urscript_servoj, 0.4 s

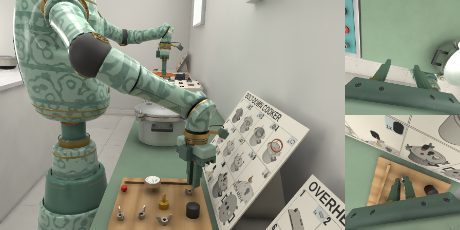R joints 45 65 -68 83 95 -76 11, 412 -458 46, 1 1 -100, 47 -88 -1, 12. L joints 63 64 -58 113 122 -122 -100, 412 329 254, 0 0 -100, -13 -99 0, 60. Torso joints 413. Base. Camera 242 -1114 422, 15 95 -27, 99 -14 4
servoj([0.7930, 1.1335, -1.1935, 1.4467, 1.6573, -1.3270, 0.1854]) # right
rq_move(226) # right
servoj([1.1053, 1.1153, -1.0198, 1.9798, 2.1229, -2.1314, -1.7467]) # left
rq_move(115) # left
set_torso([0.413])
set_base([0.000, 0.000, 0.0000])

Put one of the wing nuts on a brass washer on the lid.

servoj([0.7766, 1.1140, -1.1958, 1.4186, 1.6367, -1.2982, 0.1686]) # right
